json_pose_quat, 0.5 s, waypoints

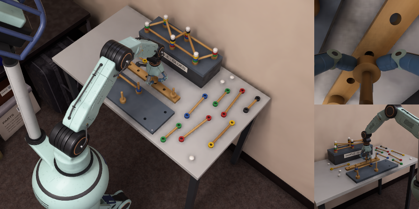R 574 117 48, 1 0 -100, 100 6 1, 28, tips 0 -22 132, 19 11 132, -19 11 132. Base. Camera -245 -716 1576, 39 39 -83, 70 -71 -1
{"arm": {"position": [0.574, 0.117, 0.048], "rotation": [0.002, 0.686, 0.728, 0.003], "gripper": 0.028, "thumb": [0.000, -0.022, 0.132], "index": [0.019, 0.011, 0.132], "middle": [-0.019, 0.011, 0.132]}, "base": [0.000, 0.000, 0.000]}

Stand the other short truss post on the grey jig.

{"arm": {"position": [0.498, 0.005, 0.062], "rotation": [0.001, 0.469, 0.883, 0.001], "gripper": 0.013, "thumb": [0.000, -0.004, 0.119], "index": [-0.006, -0.003, 0.111], "middle": [0.006, -0.004, 0.111]}}
